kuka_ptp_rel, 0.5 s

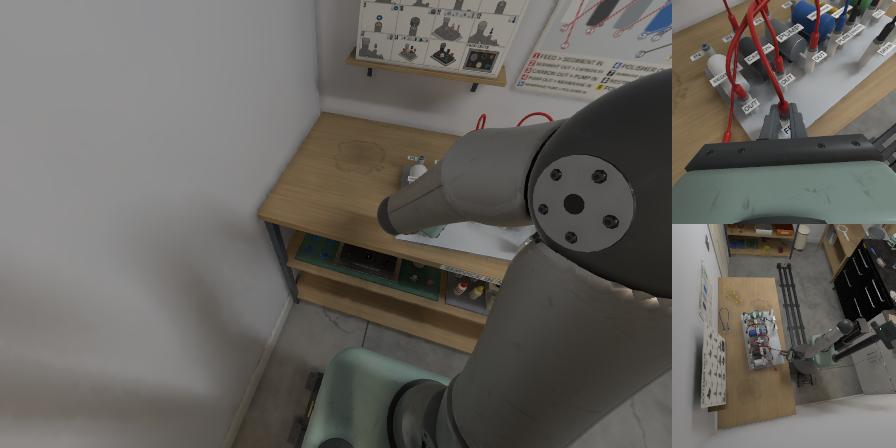R joints -36 11 -7 139 -90 41 138, 469 73 905, 67 -39 -64, -51 -86 0, 14. Torso joints 419. Base. Camera 2 173 1422, 56 19 -80, 32 -95 0

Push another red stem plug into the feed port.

PTP_REL {A1 -0.01, A2 1.86, A3 0.07, A4 0.24, A5 -2.19, A6 -0.06, A7 3.16}
GRIP(0.0)
